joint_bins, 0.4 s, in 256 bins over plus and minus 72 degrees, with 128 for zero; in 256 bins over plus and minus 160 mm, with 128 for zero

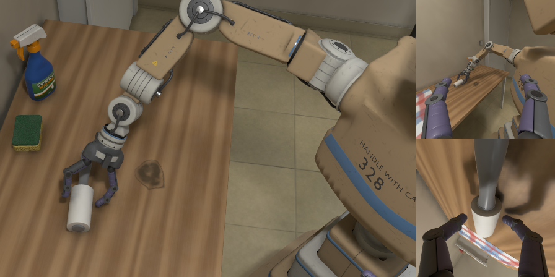R joints -62 119 24 85 -8 6 -29, 533 -491 40, 62 15 -77, -70 54 -47, 66, tips 0 -43 146, 0 40 147. L joints 134 66 -124 126 13 40 -163, 298 98 415, -11 -99 -7, -99 11 2, 126, tips 0 75 146, 0 -74 147. Torso joints 432. Camera 827 147 1173, -45 -42 -79, -76 64 9

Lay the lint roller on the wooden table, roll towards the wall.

127 131 124 126 133 129 131 127 128 130 128 128 131 128 128 128 128 128 128 128 128 255 128 128 128 128 128 128 127
